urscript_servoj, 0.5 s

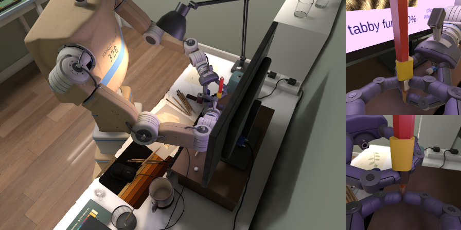R joints 44 13 -13 44 -70 -7 92, 537 -95 161, 32 84 -44, 94 -35 1, 2, tips 0 -11 131, 0 8 131. L joints 40 -5 -27 52 -42 -6 98, 538 -101 206, 41 -87 -26, -91 -42 -3, 9, tips 0 14 130, 0 -11 131. Torso joints 555. Base. Camera 373 -811 1020, -4 61 -79, 100 3 -3
servoj([0.7711, 0.2352, -0.2312, 0.7635, -1.2203, -0.1188, 1.5996]) # right
rq_move(251) # right
set_thumb([0.000, -0.011, 0.131]) # right
set_index([0.000, 0.008, 0.131]) # right
servoj([0.6921, -0.0822, -0.4718, 0.9126, -0.7366, -0.1036, 1.7066]) # left
rq_move(237) # left
set_thumb([0.000, 0.014, 0.130]) # left
set_index([0.000, -0.011, 0.131]) # left
set_torso([0.555])
set_base([0.000, 0.000, 0.0000])

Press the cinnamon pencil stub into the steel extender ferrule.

rq_move(255) # right
set_thumb([0.000, -0.008, 0.129]) # right
set_index([0.000, 0.004, 0.129]) # right
servoj([0.6977, -0.0891, -0.4815, 0.8558, -0.7245, -0.0653, 1.6762]) # left
rq_move(255) # left
set_thumb([0.000, -0.007, 0.115]) # left
set_index([0.000, 0.022, 0.097]) # left
set_base([0.000, 0.000, -0.0001])
